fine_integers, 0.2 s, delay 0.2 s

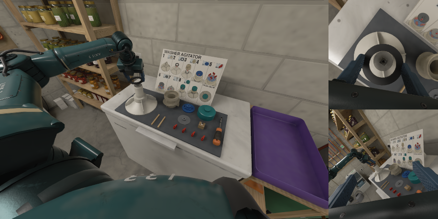R 402 -224 1223, 50 86 -7, 80 -49 -36, 110. L 521 439 1048, 35 16 -92, 41 -91 0, 71. Camera 102 39 1356, 63 34 -70, 47 -88 0
40153,-22381,122298,-17089,-6029,-12936,11000,52137,43945,104795,-29357,-6282,-5787,7091

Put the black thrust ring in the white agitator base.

40152,-22403,122293,-17089,-6031,-12937,11000,52606,43814,102213,-29526,-5762,-5821,6305
